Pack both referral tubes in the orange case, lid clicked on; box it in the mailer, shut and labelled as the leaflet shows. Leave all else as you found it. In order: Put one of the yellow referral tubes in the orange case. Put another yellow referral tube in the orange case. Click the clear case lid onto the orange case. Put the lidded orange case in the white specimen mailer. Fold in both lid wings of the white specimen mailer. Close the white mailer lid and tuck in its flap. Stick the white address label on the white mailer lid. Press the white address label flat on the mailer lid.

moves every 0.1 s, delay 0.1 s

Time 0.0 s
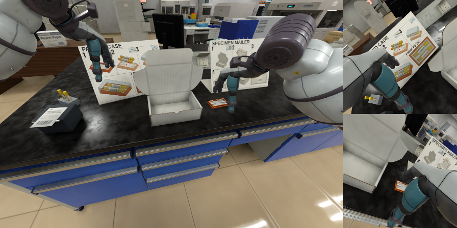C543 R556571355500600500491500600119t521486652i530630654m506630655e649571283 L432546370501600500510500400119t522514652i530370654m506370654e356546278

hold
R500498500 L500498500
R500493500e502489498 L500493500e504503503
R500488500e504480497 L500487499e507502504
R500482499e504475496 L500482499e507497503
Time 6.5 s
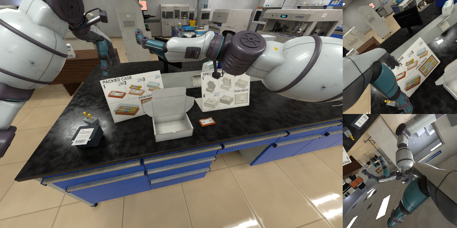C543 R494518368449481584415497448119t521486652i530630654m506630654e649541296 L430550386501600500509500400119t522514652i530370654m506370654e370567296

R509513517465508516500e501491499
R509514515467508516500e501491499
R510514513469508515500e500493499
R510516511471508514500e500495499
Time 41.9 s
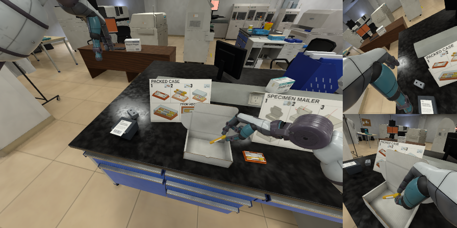C543 R571611334449586502486489598002t521542653i524572655m509556578e661597213 L430533386501600500509500400119t522514652i530370654m506370654e365546295

R553514489495507507500
R555515491495507507500
R554517493495507508500
R554517494494508508500
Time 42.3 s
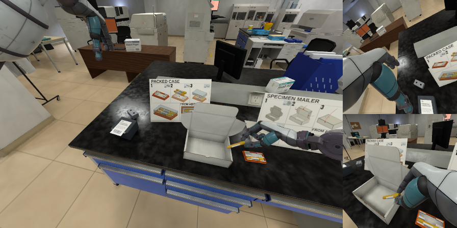C542 R594617330439579502497495600002t521542653i524572655m509556578e654604195 L430533386501600500509500400119t522514652i530370654m506370654e365546295

R554518495494508508500
R554518498495507508500
R554519500494507508500
R554520502494508508500
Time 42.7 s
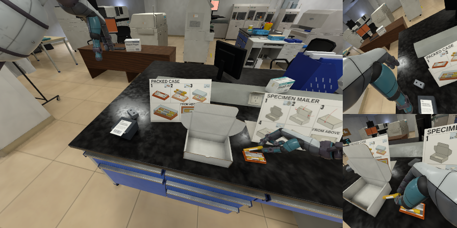C542 R617624329430571504509504600002t521542653i524572655m509556578e650608189 L430533386501600500509500400119t522514652i530370654m506370654e365546295

R553521503494508508500
R553521505494508508500
R552520505495508508500
R537514504496506506500
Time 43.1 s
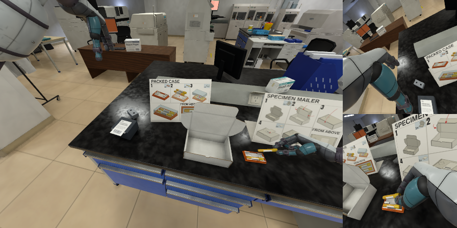C543 R640632330421561507520514597002t521542653i524572655m509556578e650609191 L430533386501600500509500400119t522514652i530370654m506370654e365546295

R515506502
hold
hold
hold
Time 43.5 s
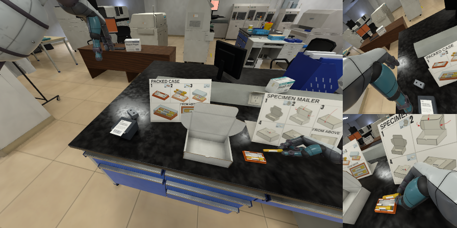C543 R643634331420560508521516596002t521542653i524572655m509556578e650609193 L430533386501600500509500400119t522514652i530370654m506370654e365546295

hold
hold
R501501500
hold
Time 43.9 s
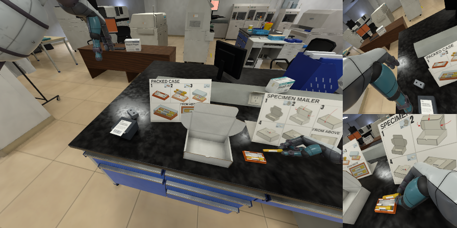C543 R644634331420560508521516596002t521542653i524572655m509556578e650609192 L430533386501600500509500400119t522514652i530370654m506370654e365546295

hold
R488506502500501499500
R476512505
R470514506500502500500e494506495
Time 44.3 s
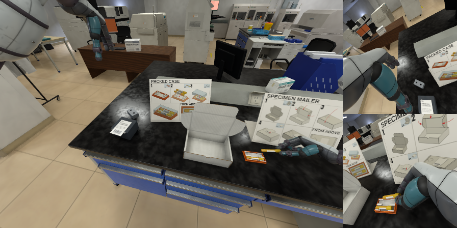C543 R639637332421561508522516596002t521542653i524572655m509556578e649611192 L430533386501600500509500400119t522514652i530370654m506370654e365546295

R472513506e494506496
R477513504e494506497
R482513503501501500500e495506498
R489513502e495506498
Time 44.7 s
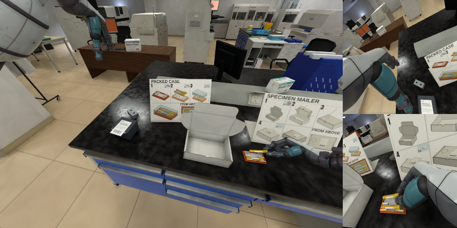C543 R628643334421561510524516596002t521542653i524572655m509556578e647613191 L430533386501600500510500400119t522514652i530370654m506370654e365546295

R493513501
R496511501
R497512501
R498508501
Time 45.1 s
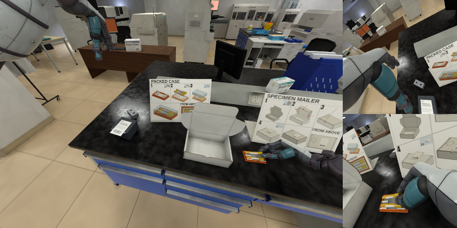C543 R626648334421561510524516596002t521542653i524572655m509556578e645615191 L430533386501600500509500400119t522514652i530370654m506370654e365546295

hold
hold
hold
Rt501503499i501496498
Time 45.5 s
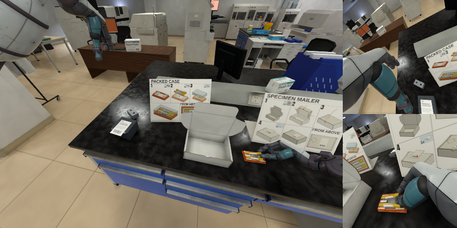C543 R626648334421561510524516596001t521543653i524573655m509556578e645616191 L430533386501600500509500400119t522514652i530370654m506370654e365546295

Rt500499500i500499500
Ri500501500
hold
Rt500498500
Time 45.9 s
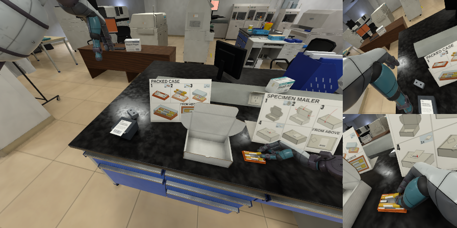C543 R626649334421561510524516596003t522542653i524575655m509556578e645616191 L430533386501600500509500400119t522514652i530370654m506370654e365546295

Ri500501500
Rt499494500i499503499
Ri499503499
Rt499494501i500502500
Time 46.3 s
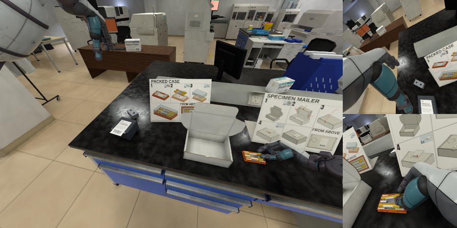C543 R626649334421561510525516596009t521538653i523578655m509556578e645616191 L430533386501600500509500400119t522514652i530370654m506370654e365546295

hold
hold
Rt500499500
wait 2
R503490499t500501500
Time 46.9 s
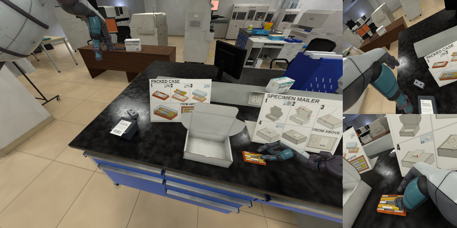C543 R626649334421561510525515596011t521536653i524578655m509556578e645616191 L430533386501600500509500400119t522514652i530370654m506370654e365546295

R506478499500500499500
R507465503500501498500i500501500m500500502
R504458509499501497500t500502500m500497506
R491461521498502495500m500498509
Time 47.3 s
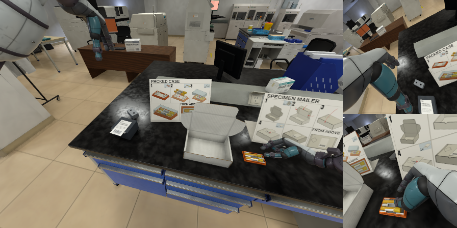C542 R628638335423562511526515595010t521537653i524579655m509556579e649610192 L430533386501600500509500400119t522514652i530370654m506370654e365546295

R478468533498503492500t500501500m500497507
R471474539498503491500i500499500m499501508
R470476541499504490500
R470479542498504489500m500500503
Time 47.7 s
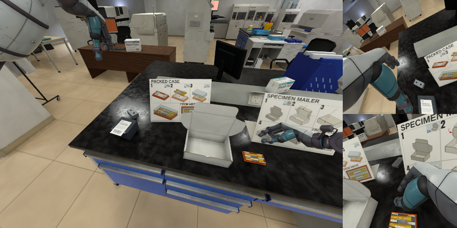C543 R618624351433573512533514593008t521538653i524578655m508554591e660598207 L430533386501600500510500400119t522514652i530370654m506370654e365546295

R471481541498504488500m500500502
R478487535498504490500
R484493527499503492500
R488496523499503493500
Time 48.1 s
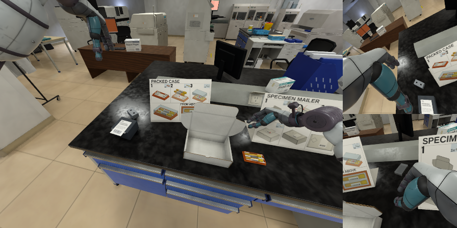C543 R609618365444582513538512591008t521538653i524578655m508554593e668582227 L430533386501600500510500400119t522514652i530370654m506370654e365546295

R488496522499503493500e509462535
R491498520499503494500e504473532
R494500518499502494500e496502524
R494502517499502495500e489523522
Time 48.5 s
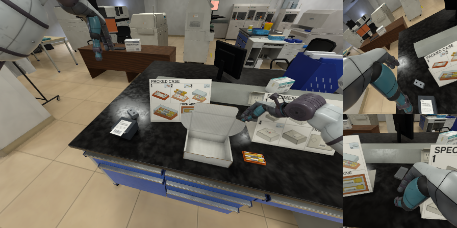C543 R606618374453587513543510590008t521538653i524578655m508554593e669574240 L430533386501600500510500400119t522514652i530370654m506370654e365546295

R495501517499502494500e486529523
R495501517498502494500e484530524
R493502516498502494500e482530524
R495504524498502492500e474537532
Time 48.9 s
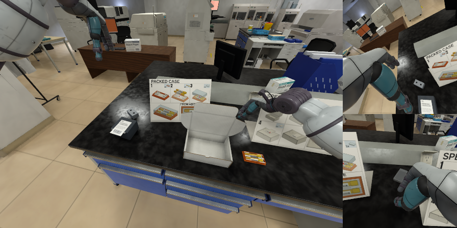C543 R604618382460591512546509588008t521538653i524578655m508554593e662587250 L430533386501600500510500400119t522514652i530370654m506370654e365546295

R497510535497504488500e461548545
R500514544495505486500e451549554
R505517548495505485500e454531555
R513518548495505485500
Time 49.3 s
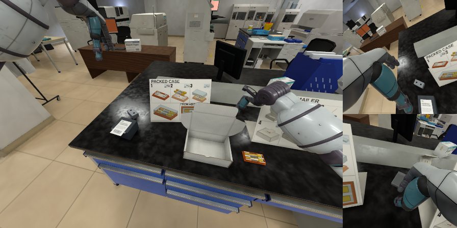C543 R604623397476597508552506585008t521538653i524578655m508554593e644604271 L430533386501600500510500400119t522514652i530370654m506370654e365546295

R521516546495504485500
R527512544496504487500
R532510542497503489500
R529507535498502492500
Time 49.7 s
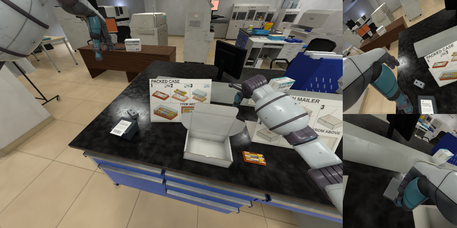C542 R614629416495600501558502581008t521538653i524578655m508554593e633602289 L430533386501600500510500400119t522514652i530370654m506370654e365546295

R516504519
R505501505501501498500
hold
hold
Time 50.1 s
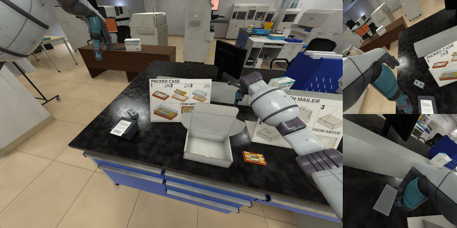C543 R620630423500600500559500580008t521538653i524578655m508554593e631600293 L430533386501600500509500400119t522514652i530370654m506370654e365546295

hold
hold
R501502501
hold
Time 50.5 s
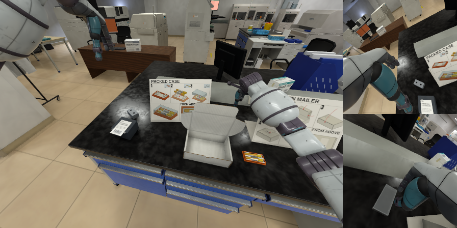C543 R620631423500600500559500580008t521538653i524578655m508554593e631600292 L430533386501600500509500400119t522514652i530370654m506370654e365546295

hold
hold
Rt500499500i500502500
Rt500491502i500512502m500501506
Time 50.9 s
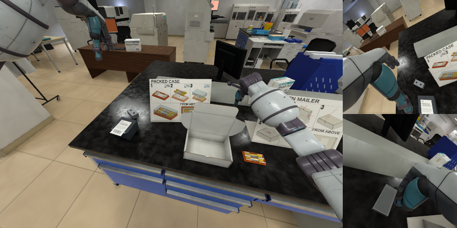C542 R620631424500600500559500580008t521538653i524578655m508554593e631600292 L430533386501600500509500400119t522514652i530370654m506370654e365546295

Rt499473503i500528503m499508532
Rt500463501i503539500m497538555
Rt501463498i502534497m499564549
Rt501473496i503522496m500557525
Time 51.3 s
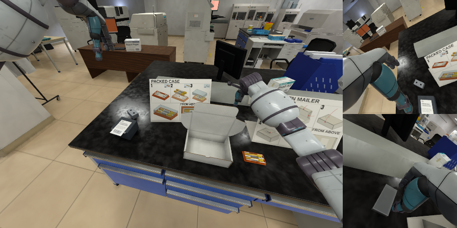C543 R620631423500600500559500580068t521507656i525614657m507576642e631600292 L430533386501600500509500400119t522514652i530370654m506370654e365546295

Ri504510498m499532505
Ri504504499m499518500
hold
R498506502
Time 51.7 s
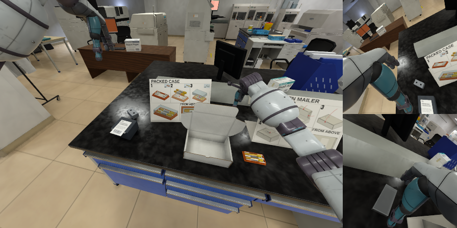C543 R620631424500600500559500580119t522486652i530629654m506627655e631600292 L430533386501600500509500400119t522514652i530370654m506370654e365546295

R493522506500501500500
R489535509
R491534507500501500500
R496526504e495506499
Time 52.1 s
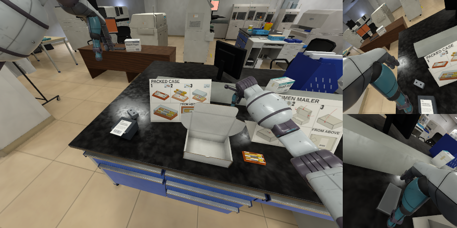C542 R617641426500600499560500580119t522486652i530629654m506630655e626605294 L430533386501600500510500400119t522514652i530370654m506370654e365546295

R499523501
R501519499
R500511499
hold
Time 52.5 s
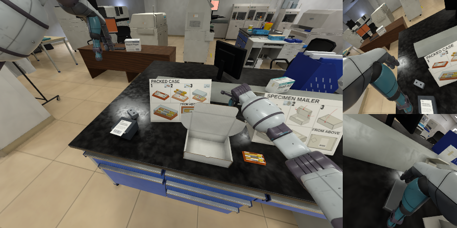C542 R617650426500600500561500580119t522486652i530629654m506630655e625607293 L430533386501600500509500400119t522514652i530370654m506370654e365546295

hold
hold
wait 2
R500499500
R500498500
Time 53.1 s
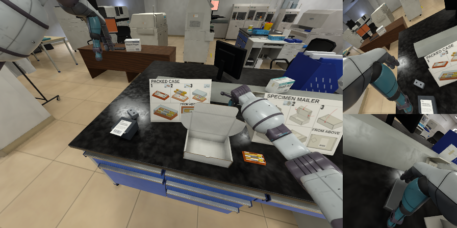C543 R617650426500600500561500580119t522486652i530629654m506630655e625607293 L430533386501600500509500400119t522514652i530370654m506370654e365546295

hold
hold
hold
Rt500507502i500497501m500498500
Rt500510502i500495501m500495500
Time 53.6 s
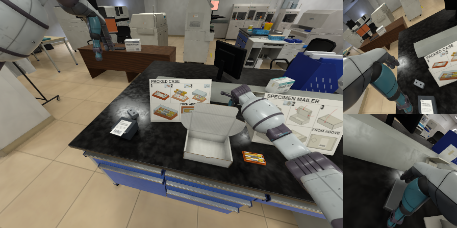C543 R617650426500600500561500580119t522488652i530629654m506630655e625606293 L430533386501600500509500400119t522514652i530370654m506370654e365546295

Rt500508501i500495501
Rt500504500i500496500m500495500
Rt499503500i500496500m500495500
Rt499504500i500496500m500495500
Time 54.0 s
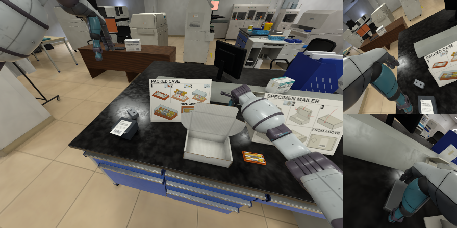C543 R617650426500600500561500580106t522496653i530622655m506623655e625606293 L430533386501600500509500400119t522514652i530370654m506370654e365546295

Rt500499500i500501500m500495500
Rt500502500i500499500m500499500
Rt501516502i500491501m500496500
Rt501529502i499482502m500492500
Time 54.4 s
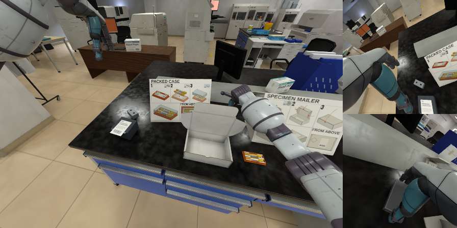C543 R617650426500600500561500580103t522497653i530620655m506621654e625606293 L430533386501600500509500400119t522514652i530370654m506370654e365546295

Rt501533501i499480502m500489500
hold
Rt501532500i500479502m500488500
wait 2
R499483499 Lt500498501i500502501m500503500
R497467497499498500500 Lt500494501i500506501m500506500
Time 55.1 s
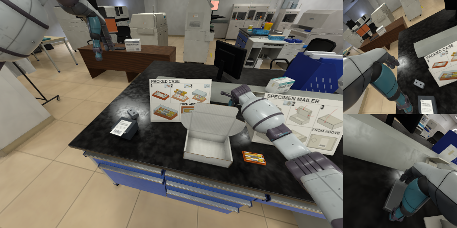C543 R617649426500600500561500580101t522499654i530620655m505621654e626606293 L430533386501600500509500400119t522514652i530370654m506370654e365546295

R490462492496492500500 Lt500491501i500509501m500509500
R483468485493486501500 Lt500490501i500509500m500510500
R479472483492483501500 Lt500490500i500509500m500511500
R480475481492483501500 Lt499490500i500510500m500511500
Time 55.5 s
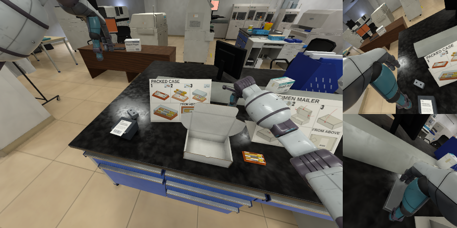C542 R611634422500600494549505587101t522499654i530620655m505621654e630601294 L430533386501600500509500400100t522502654i530382655m506381654e365546295

R483479479492482501500 Lt499490500i500510500m500511500
R487480477492482501500e514487496 Lt500490500i500510500m500510500
R491480475493482502500 Lt500489500i500510500m500510500
R494481473494482502500 Lt500490500i500511500m500510500
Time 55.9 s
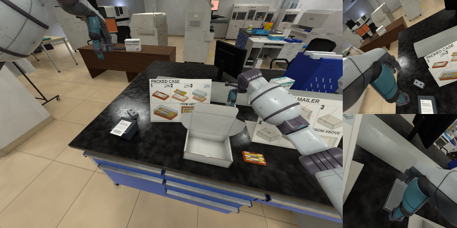C543 R605625412503599483524515596101t522499654i530620655m505621654e635596291 L430533386501600500509500400074t521490653i530395655m506395654e365546295

R498483471494482502500 Lt500491500i500511500m500511500
R500485470494481502500 Lt500491500i500505500m500505500
R503486469495481503500 Lt500493500i500505500m500505500
R505487467496482503500 Lt500498500i500504500m500504500
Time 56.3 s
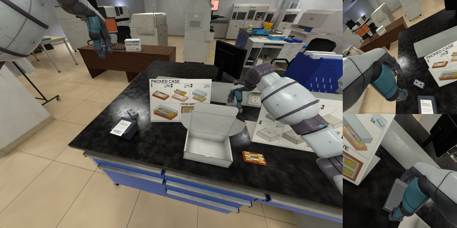C543 R604617399507597477497523597101t522499654i530620655m505621654e643592285 L430533386501600500509500400051t521478653i530406655m506406654e365546295

R508489466496482503500t500531500m501488500 Lt500501500i500501500m500501500
R510491465496481503500 Lt501495499i500505499m500502499
R512492465497481503500 Lt500499500i500501500m500501500
R514494464498482504500 Lt500498500i500502500
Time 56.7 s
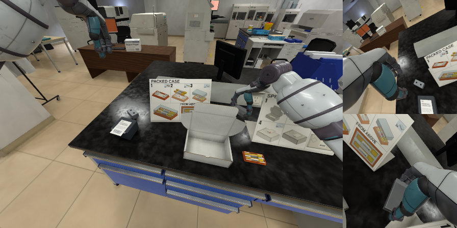C543 R608613384510596476469526591101t521499654i530620655m506621654e652587274 L430533386501600500509500400044t522474653i530411654m506409654e365546295

R515496464498482504500 Li500498500
R516498464499482504500 Li500499500
R517500464500482504500
R518502465500482504500
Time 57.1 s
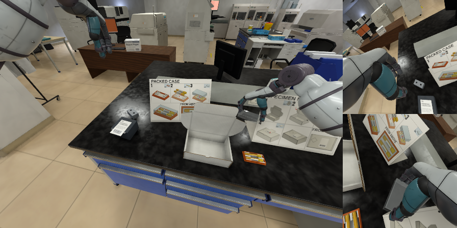C543 R614611369512597478444525579101t521499654i530620655m506621654e662580259 L430533386501600500509500400044t521474653i530410655m506410654e365546295

R517503468500483504500e519472466
R515505471500484504500e518466469
R513506474501485504500e515468472
R511509478501487504500e509485476
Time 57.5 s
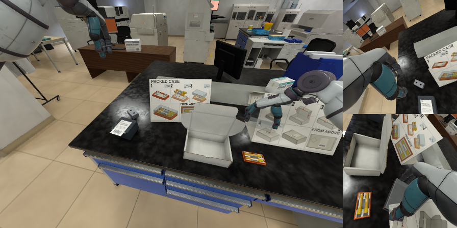C542 R621613356513598483425521563101t521499654i530620655m506621654e670568245 L430533386501600500509500400044t521474653i530410655m506410654e365546295

R510508480502488504500e501509481
R510512479502486505500e497524481
R509517478503484505500e495528482
R506523480503483505500e494527484
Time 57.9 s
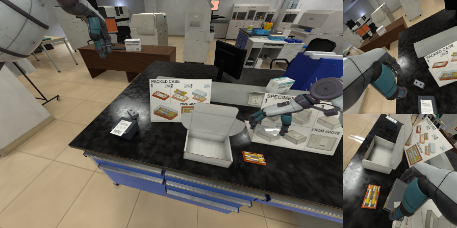C543 R625617347509599489412513546101t521499654i530620655m506621654e670575236 L430533386501600500509500400044t521474653i530410655m506410654e365546295

R501527484504483505500
R494533491505483505500
R487540497505483506500
R488530501503488504500
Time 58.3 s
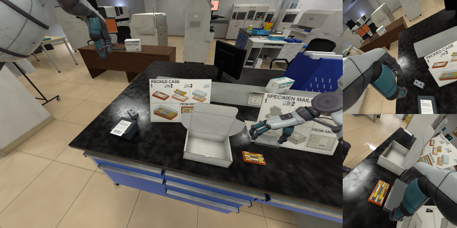C542 R624630342502600498403503523101t521499654i530620655m506621654e666587233 L430533386501600500509500400044t521474653i530410655m506410654e365546296

R494513502
Rt502531500m500488500
R500500499
hold
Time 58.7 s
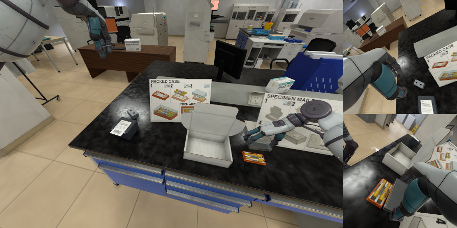C543 R621636342500600500401500515101t521499654i530620655m506621654e665589234 L430533386501600500509500400044t521474653i530410655m506410654e365546295

hold
hold
L501500500
hold
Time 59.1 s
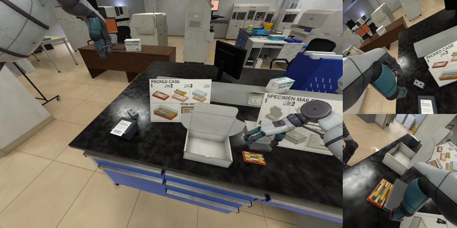C543 R621636342500600500401500516101t521499654i530620655m506621654e665589234 L430533386501600500510500400044t521474653i530410655m506410654e365546295

hold
R496507488496502504500
R492515478491505507500
R493518477491505507500
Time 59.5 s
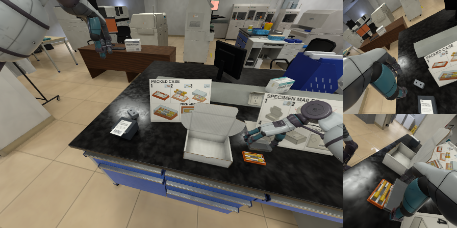C543 R620638339496600496402497518101t521499654i530620655m506621654e664591231 L430533386501600500510500400044t521474653i530410655m506410654e365546295

R495516484494503505500
R497516491496502503500
R499514497
R499508497 L500500501
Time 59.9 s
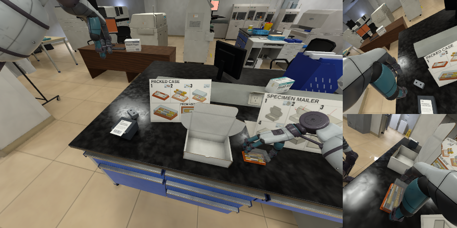C542 R618645332489599488403492523101t522499654i530620655m506621654e663595228 L430533386501600500509500400044t521474653i530410655m506410654e365546296

R498503495
R496500497
R494500499
R495500500502500499500
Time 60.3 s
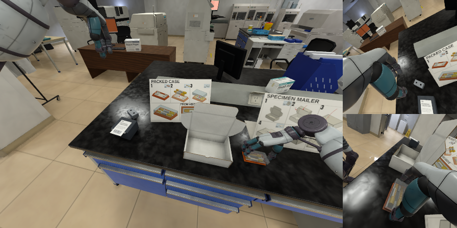C542 R616646331490599488403493523101t521499654i530620655m506621654e662595227 L430533386501600500509500400044t521474653i530410655m506410654e365546296

R497501498503499497500
R498501497504499497500
R498500498505500497500
R497501498504500497500
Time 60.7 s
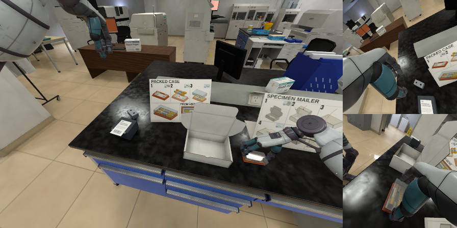C543 R615647331493599492403495522101t522499654i530620655m506621654e662596223 L430533386501600500509500400044t521474653i530410655m506410654e366546295

R497501498504500496500
R498502498504500496500
R498502498504500497500
R499503498503500498500
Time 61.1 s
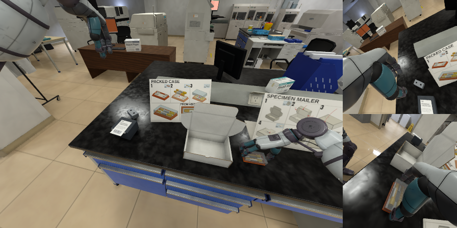C543 R614647330499600499402499522101t522499654i530620655m506621654e662596220 L430533386501600500509500400044t521474653i530410655m506410654e365546296

R499504499
hold
R500502500
hold
